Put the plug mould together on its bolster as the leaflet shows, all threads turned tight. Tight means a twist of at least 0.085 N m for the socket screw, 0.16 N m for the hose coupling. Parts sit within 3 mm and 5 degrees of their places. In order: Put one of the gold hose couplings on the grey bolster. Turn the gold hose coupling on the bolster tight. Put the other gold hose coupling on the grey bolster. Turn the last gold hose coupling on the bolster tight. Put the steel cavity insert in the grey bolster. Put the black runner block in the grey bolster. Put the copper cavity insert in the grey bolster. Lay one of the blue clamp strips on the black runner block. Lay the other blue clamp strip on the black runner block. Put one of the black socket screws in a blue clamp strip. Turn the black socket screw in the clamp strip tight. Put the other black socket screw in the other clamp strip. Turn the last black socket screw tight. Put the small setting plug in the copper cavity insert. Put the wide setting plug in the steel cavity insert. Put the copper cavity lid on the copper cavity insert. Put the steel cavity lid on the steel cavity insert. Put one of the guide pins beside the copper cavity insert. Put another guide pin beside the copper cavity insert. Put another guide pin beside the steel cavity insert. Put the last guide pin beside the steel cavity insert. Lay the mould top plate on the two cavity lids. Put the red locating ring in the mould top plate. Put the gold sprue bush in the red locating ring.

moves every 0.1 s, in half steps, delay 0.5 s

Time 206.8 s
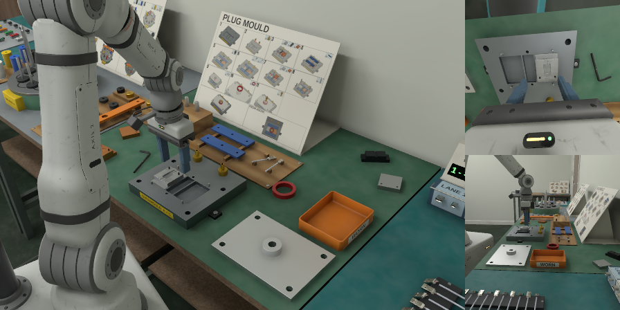C535 R464667483500600501427499568063e443548415

R626500517502480497500
R625500519502480497500
R626502520502480497500
R628502518502478497500
R626502517502478497500
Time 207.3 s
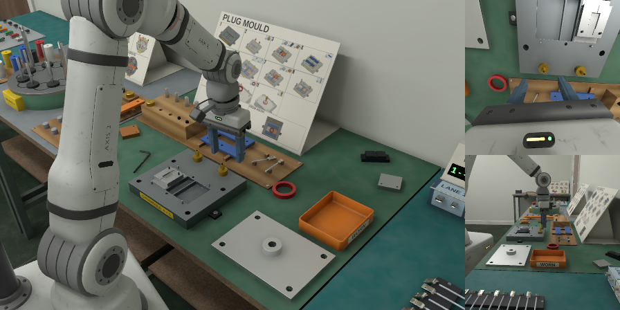C535 R496666488501600503417499556063e456552423

R626500517503480500500
R625500519503482500500
R626502520502482497500
R625502519502482497500
R623504518502482497500
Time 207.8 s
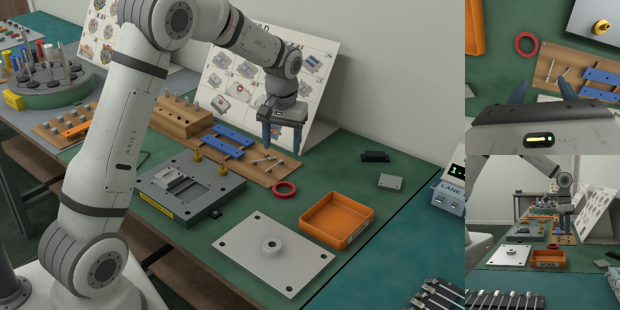C535 R532666493502600505408499538063e477564432

R622510516503484500500
R605520516503488500500
R581534513501490498500
R551538509502494497500
R523534506501496498500
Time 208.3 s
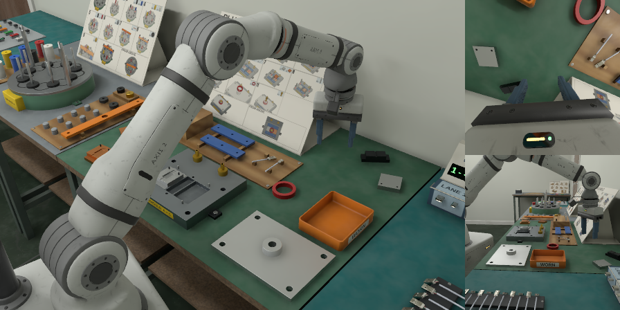C535 R561666498501600507403499523063e493578437

R506522502
R502508501
R500502500
hold
hold
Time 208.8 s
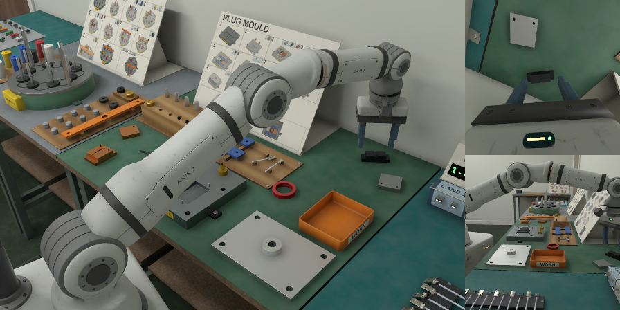C535 R586672502501600509401499513063e510604442

R499510507
R499520514
R500528513
R501522506
R500514500
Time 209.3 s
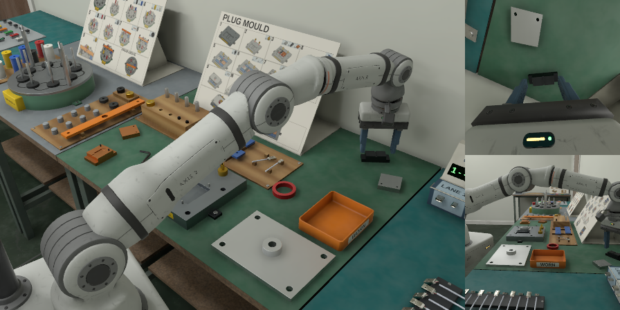C535 R587675502501600509401500512063e511606443

hold
hold
R500500500500500500460
R500500500500500500460
R500500500500500500460
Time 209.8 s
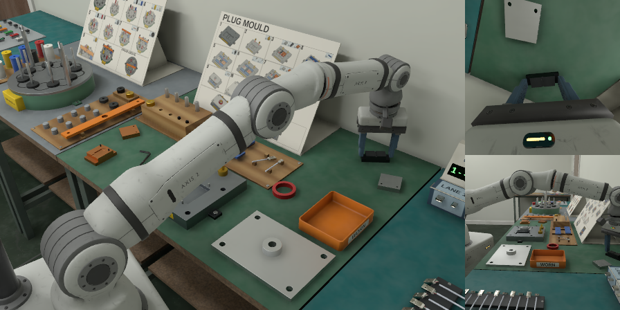C535 R587680504501600509401500512063e512610444

R498500499500500500460
R500500500500500500490
R500500500500500500490
R500496500500498500490
R498482499
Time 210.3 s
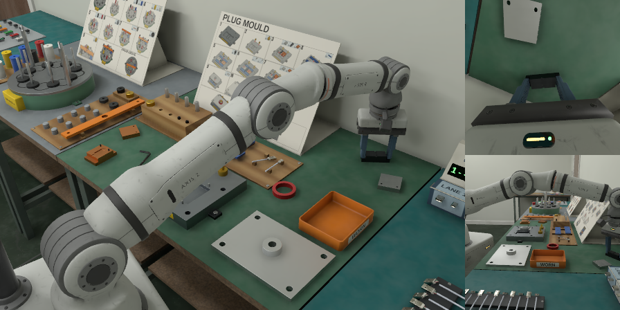C535 R587680504501600509401500512050e512610444

R491462498501496498500
R466438491501492498500
R437426486500486500500
R405432479500480500500
R386452474500478500500
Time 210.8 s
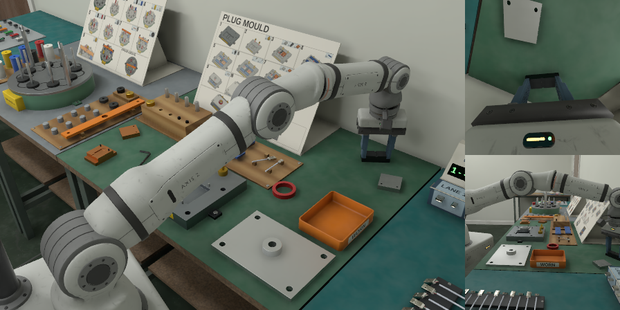C535 R587680504501600509401500511050e512610444

R374470470499476502500
R371482470499474502500
R371490470499472502500
R368494471499470502500
R368498471499470502500
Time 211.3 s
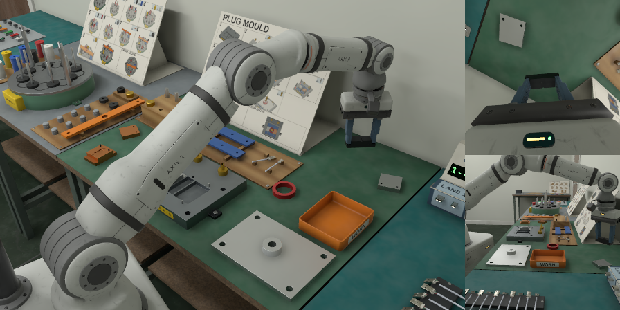C535 R572666501501600510400501500050e502590440

R369498469499470502500
R371498470499470502500
R370498472500470500500
R370498472502470501500
R371498470500472503500
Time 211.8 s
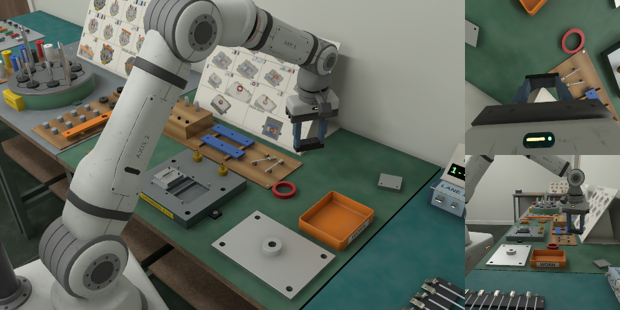C535 R538663493498600509403501475050e481565431

R371498470499474502500
R370498472499474502500
R373500472499474502500
R378506474500478500500
R398520478500482500500
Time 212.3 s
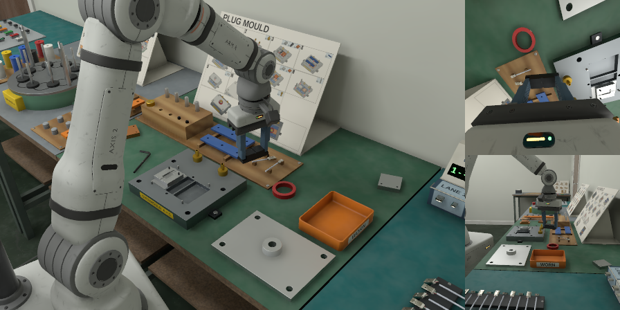C535 R504663485496600509413501451050e461553420

R421530484499486502500
R458534492
R484528498500496503500
R496516499
R500504500500500500500
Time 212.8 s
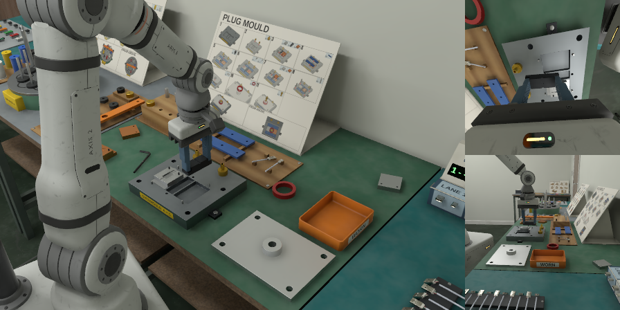C535 R472664477495600507426501433050e445547409

hold
R500498500
R500500500
R500508500
R501514498
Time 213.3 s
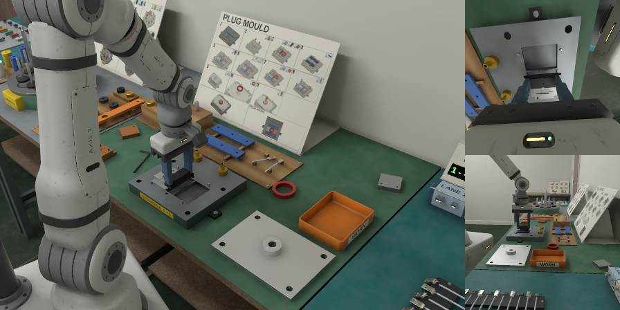C535 R464671475493600507430500429050e443547410

R501516498
R500514500
hold
hold
hold
R500504500
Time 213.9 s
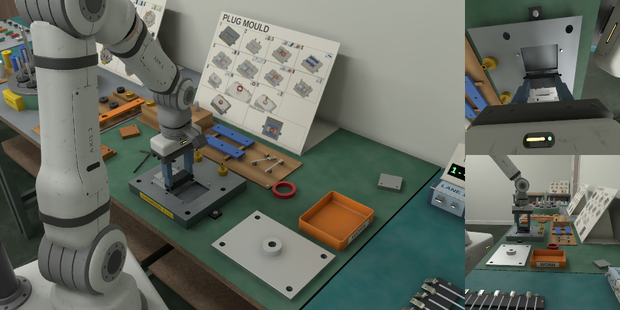C535 R464672475494600506429500429050e444547411

R500510500
R500510500
hold
hold
hold
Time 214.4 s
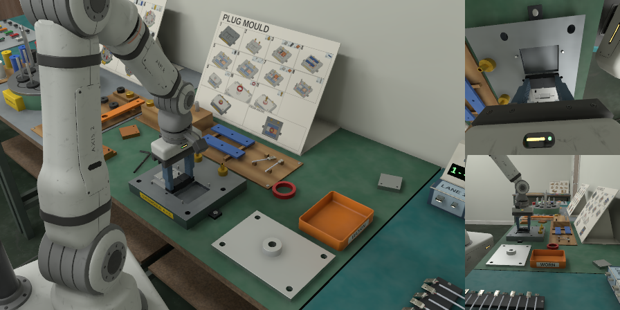C535 R464675475494600507429500429050e445548413

R500500500500500500513
hold
hold
hold
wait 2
R500490500
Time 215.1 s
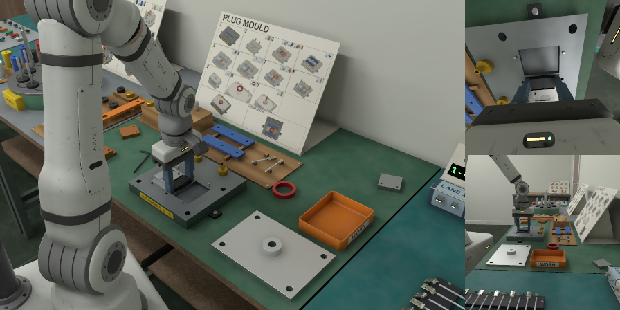C535 R464676475494600507429500429050e445548414

R500474500
R482464514
R453466537500498497500
R423478559
R408490573497498498500
R401498578497498498500
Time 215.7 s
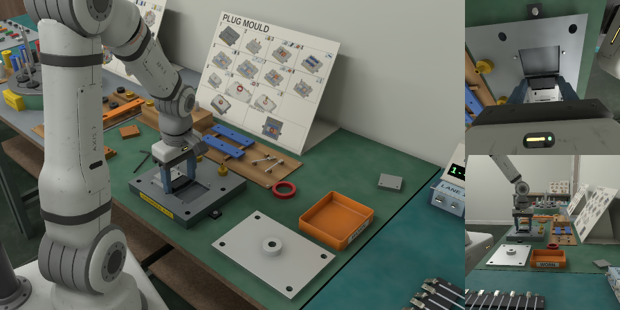C535 R464676475494600506429500429063e445548414

R399500581497496498500
R397500580497496498500
R398502578497498498500
R398502578498498499500
R401500578498498499500
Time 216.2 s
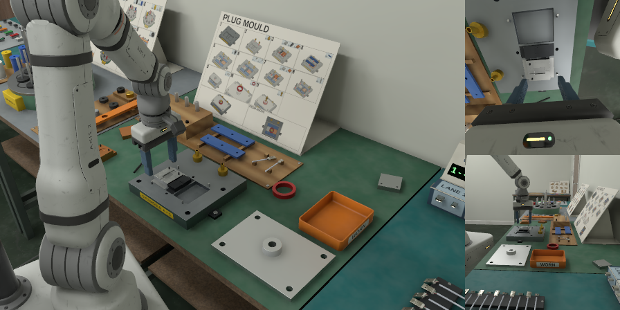C535 R450669485496600505430501428063e440548415

R410506569498498499500
R426514559498498499500
R448520541
R473524522
R492520507
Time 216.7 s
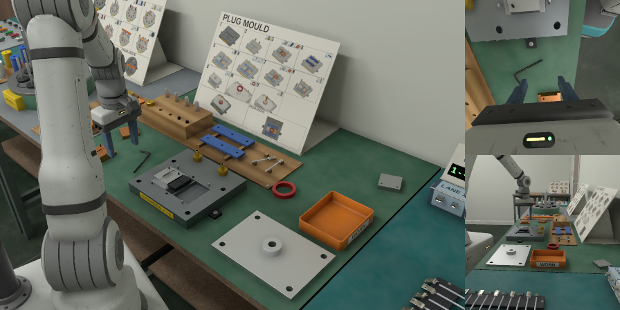C535 R424669505499600502432501426063e432553431

R500510500
R500502500
hold
hold
R499512494
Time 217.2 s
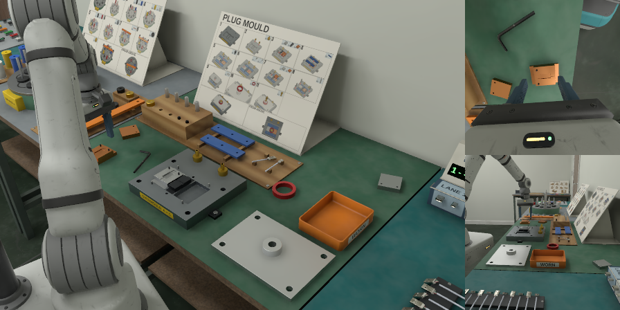C535 R407673518500600500433500426063e424561443

R496524489
R496532492
R498528499
R500518500
hold
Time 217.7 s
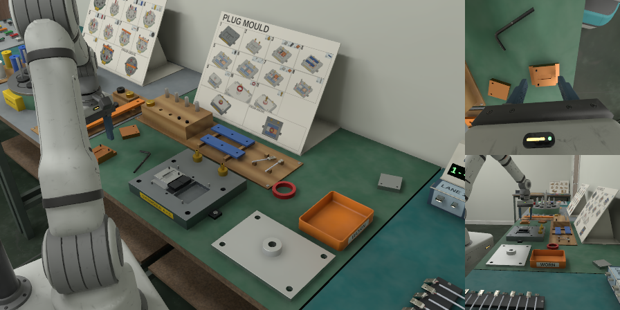C535 R407674518500600501433500426063e424561444

hold
hold
R500500500500500500460
R500500500500500500460
R500500500500500500460
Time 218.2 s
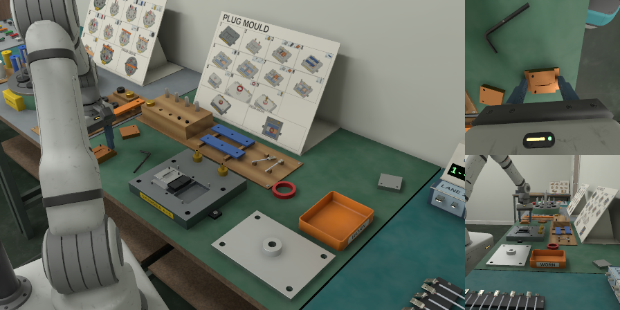C535 R406680517500600501433500426063e423563446

R500498500500500500460
R500498500500500500490
R500498500500500500490
R501496498500500500490
R501482498
R506464495
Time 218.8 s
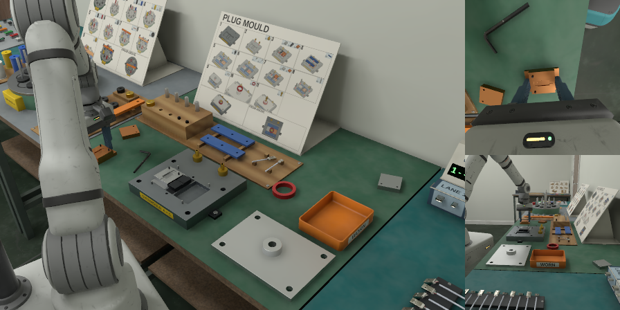C535 R406680517500600501433500425050e423563446

R528444481
R552436459
R577444441500502500500
R591462429
R597478424498504499500
R600488421
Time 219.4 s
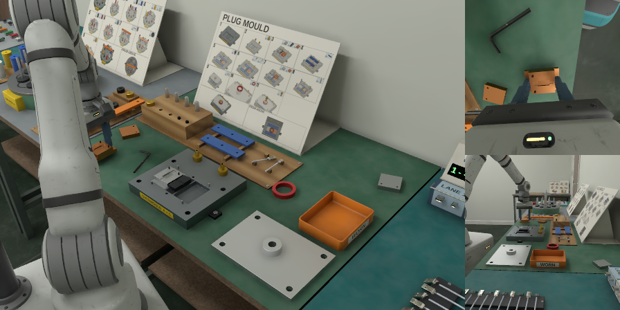C535 R407676516500600501433500425050e423562445

R600494421
R602496422500502500500
R602496422
R602498422498504499500
R599500422
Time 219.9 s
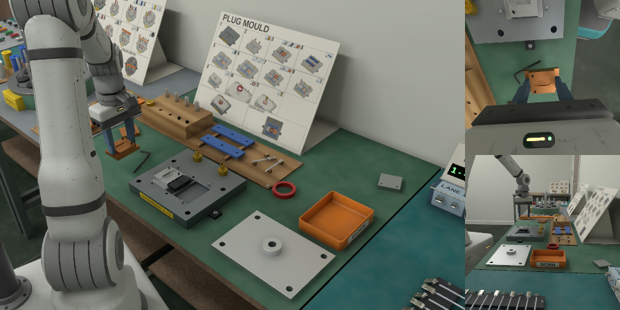C535 R429666500500600501432500427050e433552427

R595502427
R579508438500502500500
R561518451
R537526473
R516526490
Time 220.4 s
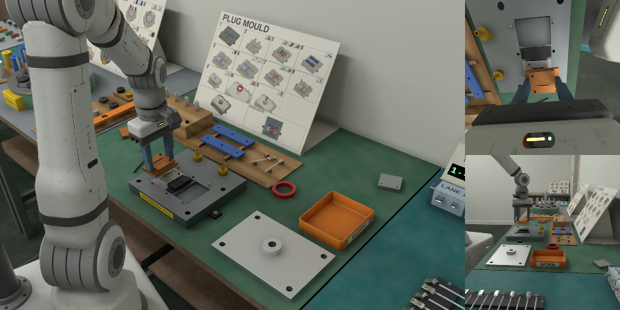C535 R458666478499600501430500428050e441547410

R503514500
hold
hold
hold
R502504501
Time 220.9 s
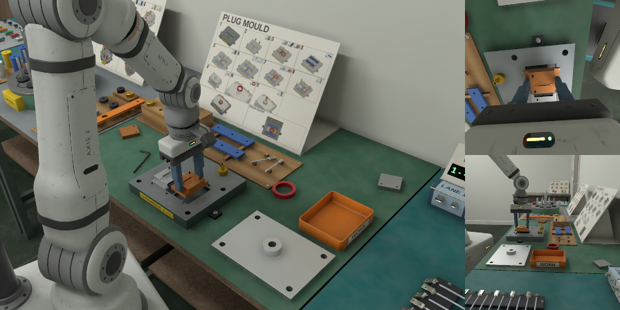C535 R471670468499600501430500429050e443546407

R502510501
R502512501
R501508498
hold
hold
hold
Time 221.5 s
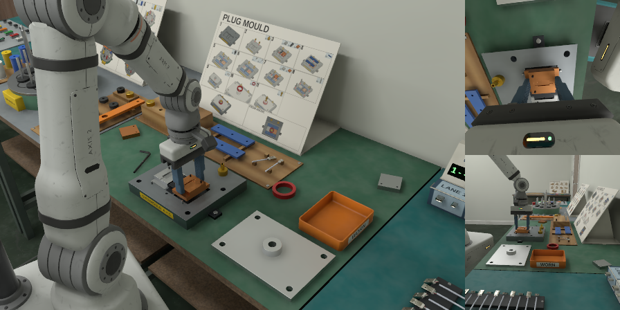C535 R471672468500600501430500429050e444547409

hold
R499504502
R499510502
R500508500
hold
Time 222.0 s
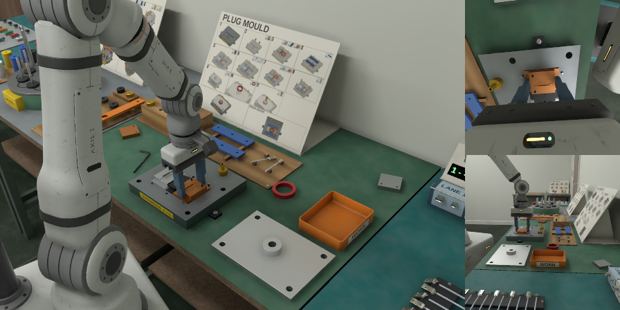C535 R471675468500600501430500429050e445547411

R500500500
hold
R500502500500500500510
R500502500500500500508
hold
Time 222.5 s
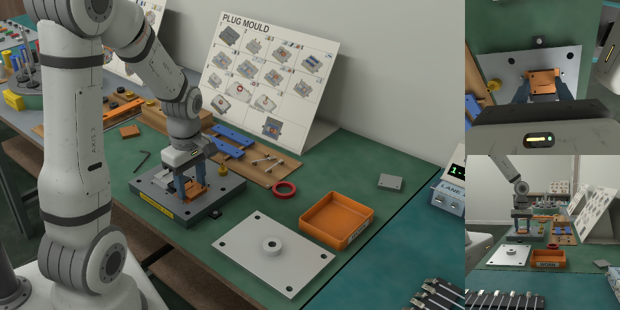C535 R471676468500600500430500429050e446547412

hold
R498498499
R498484499
R502466504
R510454526
R519452553
R529468586
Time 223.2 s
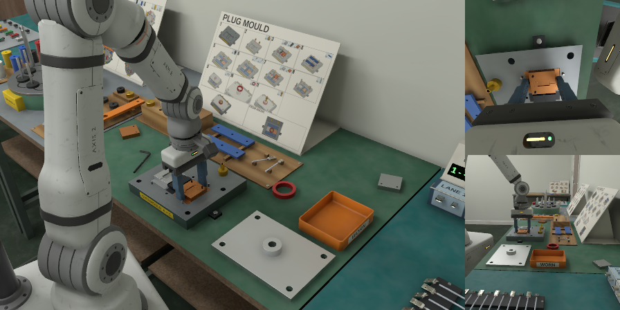C535 R471676468500600500430500429058e446548412

R539484609
R544496623
R544500626501500498500
R542506622
R540514615
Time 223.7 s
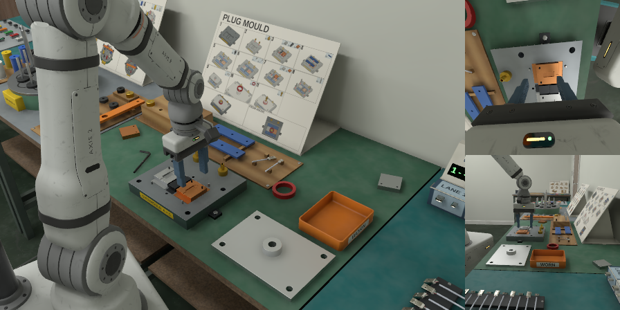C535 R473668473500600501430500429058e445547410

R533528594
R525538568
R514538537
R505532514
R499518502
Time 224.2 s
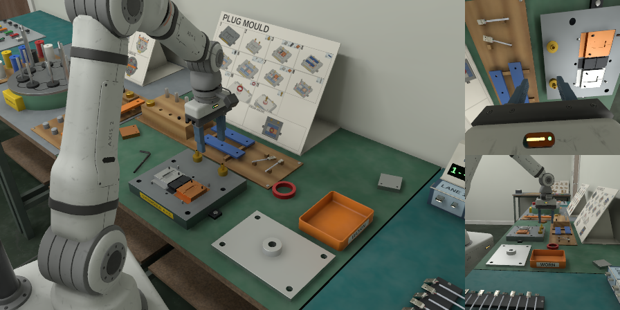C535 R483666504500600500430500429058e454556432

hold
hold
hold
hold
R499508502500500500486
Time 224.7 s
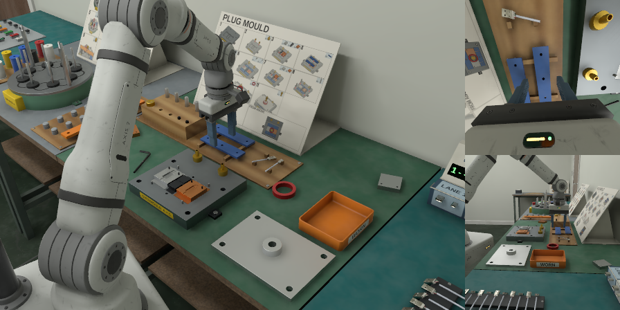C535 R489674519500600500430500429058e459566446

R497516500
R497518500
R497514500
hold
R500502500
hold
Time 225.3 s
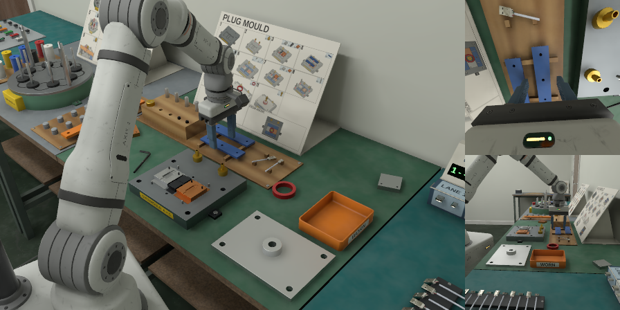C535 R488676519500600501430501429057e459566447

hold
R500500500500500500460
R500500500500500500460
R500500500500500500460
R500500500500500500460
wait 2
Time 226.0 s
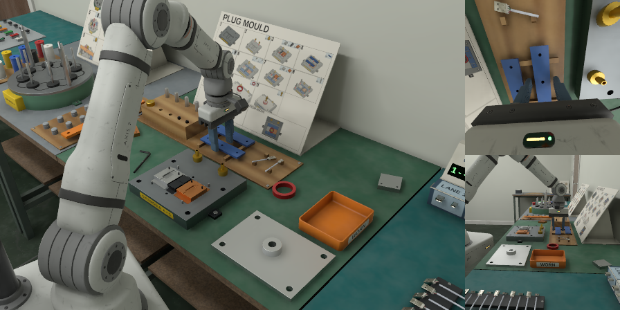C535 R488679519500600501430501429044e460567448

R500496500
R498480499
R495462491
R477444464
R459436435
R443444410
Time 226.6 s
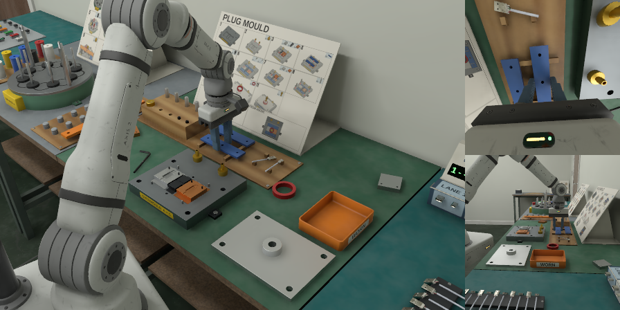C535 R488679519500600501430500429032e460567448

R433464394
R429482386
R429490383
R429498383
R429506389
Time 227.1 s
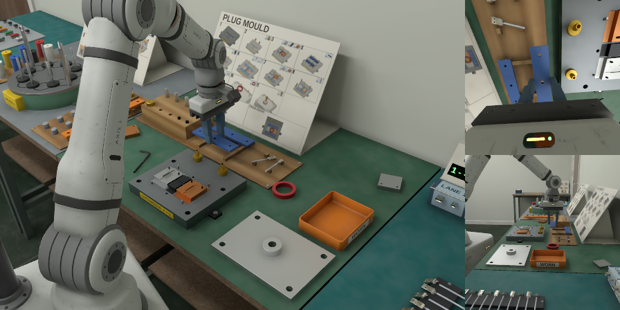C535 R483667510500600501430501429032e455560439

R441520406
R455530427
R475534458
R488530483
R497518498
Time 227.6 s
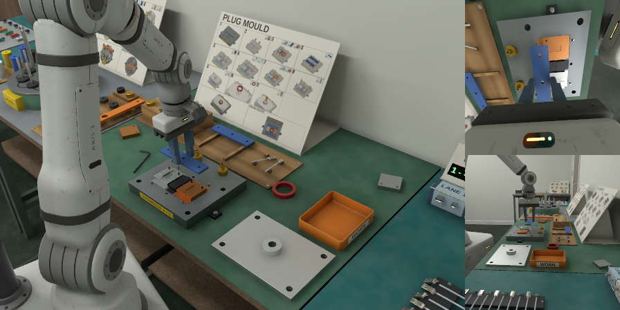C535 R465664481501600501430501429032e444548414

R500506500
hold
hold
R500502497
R499504494
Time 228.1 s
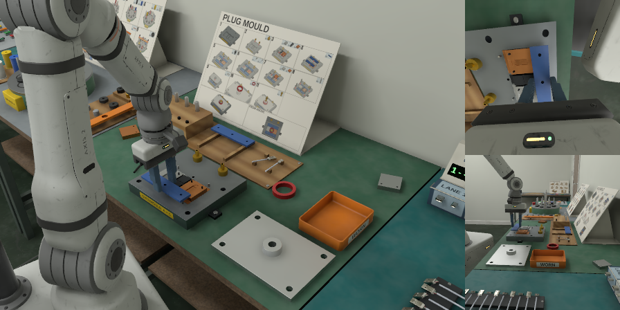C535 R457672468500600501430501429032e440546405

R501506496
R501504498
R500502500
R502502501
hold
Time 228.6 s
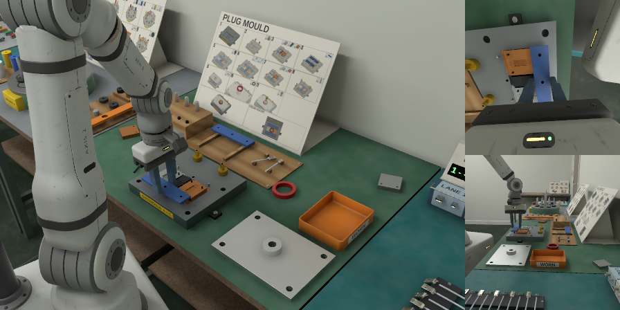C535 R457673467500600501430501429032e440546406

R502502501
hold
hold
R498500499500500500510
R498500499500500500508
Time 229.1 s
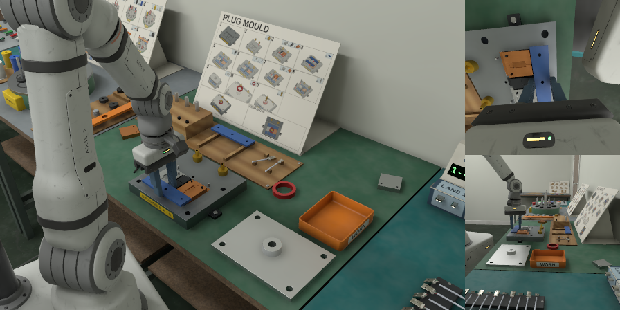C535 R457674467500600501430501429032e440546407

hold
hold
hold
hold
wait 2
R503484505500500500504
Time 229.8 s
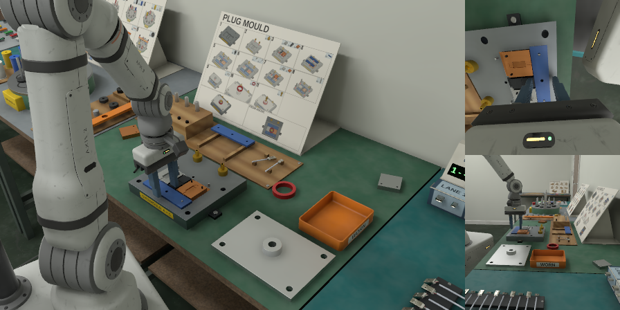C535 R457674467500600501430501429041e440546407

R509466515
R527458544
R546462574
R561476601
R568488611
R570498615
R573500615
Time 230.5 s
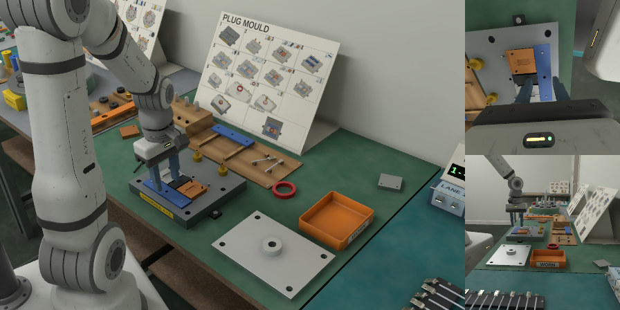C535 R458669469500600501430501429044e440546405

R573500615
R570502615
R568508614
R566516607
R555530589
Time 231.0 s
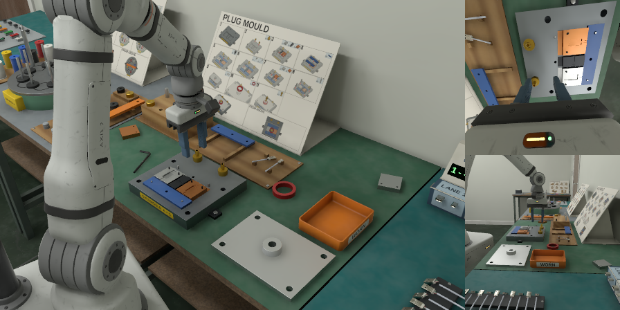C535 R474665496500600500430500429044e447551423

R541542568
R523542538
R509534515
R500516503
hold
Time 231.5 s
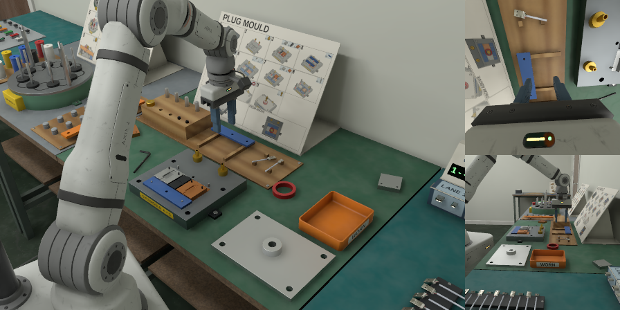C535 R492667525500600500430500429044e459565446

R500500500500502500500
hold
hold
R494508501
R493516502
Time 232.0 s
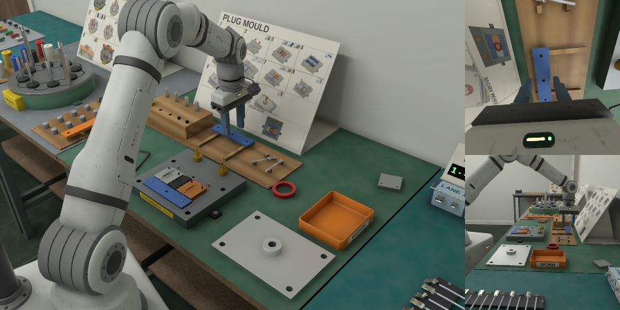C535 R496675532500600501430501429044e464575455

R495518503
R499514502
R500508500
hold
hold
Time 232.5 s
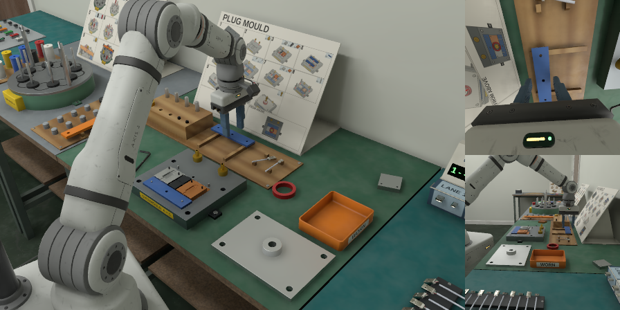C535 R495676532500600501429500429044e464575456

hold
R498500499500500500460
R498500499500500500460
R500500500500500500460
hold
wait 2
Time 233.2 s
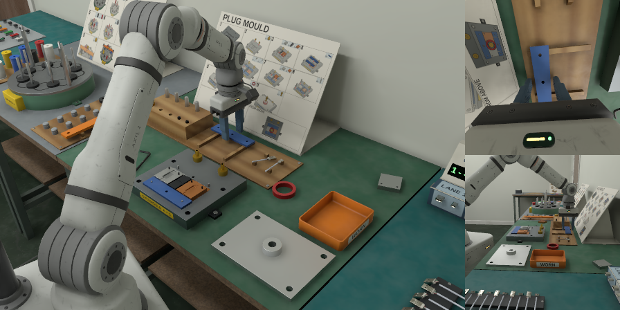C535 R495679533500600501429500429044e464576457

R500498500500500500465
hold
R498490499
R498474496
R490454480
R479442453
